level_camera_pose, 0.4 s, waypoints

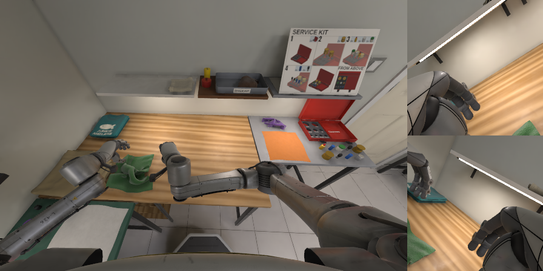R -182 557 356, -26 93 26, -32 -34 88, 39, tips 14 23 135, 25 79 136, 6 79 136, -11 79 131. L -391 567 382, 2 95 32, 5 32 -95, 47, tips 14 -21 134, 24 -88 135, 6 -81 135, -11 -82 131. Base. Head 0 48. Camera 737, 0 75 67, 100 0 0
R455639339474593526468466588039t500500500i500500500m500500500r500500500 L402642346502595532505532405047t500500500i500500500m500500500r500500500 B500500500 E500500

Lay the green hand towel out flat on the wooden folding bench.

R444646330474593525464466587039t500501500i500499500m500499500r500499500 L393648335499595531509531405042t500496499i500509500m500503500r500503500
